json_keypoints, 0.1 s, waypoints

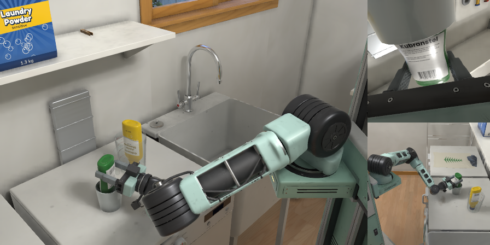R 779 -337 1005, 92 -32 22, 32 95 0, 65. Camera 539 613 1694, -1 -88 -48, -100 1 0
{"arm": {"points": [668.1, -298.9, 978.7, 765.1, -377.0, 1004.8, 792.7, -296.8, 1004.7]}}

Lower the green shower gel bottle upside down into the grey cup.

{"arm": {"points": [667.2, -299.2, 976.1, 757.8, -396.2, 1001.8, 798.3, -278.3, 1001.6]}}
